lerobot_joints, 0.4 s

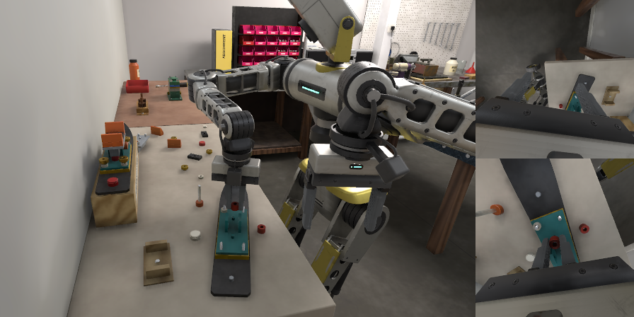R joints 86 1 -94 91 86 -86 -147, 365 82 69, 0 0 -100, -84 54 0, 20. L joints 126 85 -107 116 101 -106 96, 333 391 217, 0 0 -100, 90 -43 0, 88. Torso joints 418. Base. Camera 663 697 514, -40 -81 -42, -91 42 3
{"right_j1.pos": 85.6, "right_j2.pos": 0.7, "right_j3.pos": -93.7, "right_j4.pos": 90.6, "right_j5.pos": 85.6, "right_j6.pos": -86.3, "right_j7.pos": -147.0, "right_grip.pos": 18, "left_j1.pos": 126.3, "left_j2.pos": 85.4, "left_j3.pos": -106.9, "left_j4.pos": 115.7, "left_j5.pos": 100.9, "left_j6.pos": -106.2, "left_j7.pos": 95.8, "left_grip.pos": 80, "t1.pos": 418.1, "forward.pos": 0.0, "left.pos": 0.0, "turn_left.pos": 0.0}

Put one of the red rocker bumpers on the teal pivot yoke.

{"right_j1.pos": 85.0, "right_j2.pos": 0.2, "right_j3.pos": -94.2, "right_j4.pos": 89.2, "right_j5.pos": 85.1, "right_j6.pos": -85.8, "right_j7.pos": -147.9, "right_grip.pos": 0, "left_j1.pos": 126.3, "left_j2.pos": 85.4, "left_j3.pos": -106.9, "left_j4.pos": 115.6, "left_j5.pos": 100.9, "left_j6.pos": -106.2, "left_j7.pos": 95.8, "left_grip.pos": 80, "t1.pos": 418.1, "forward.pos": 0.0, "left.pos": 0.0, "turn_left.pos": 0.0}
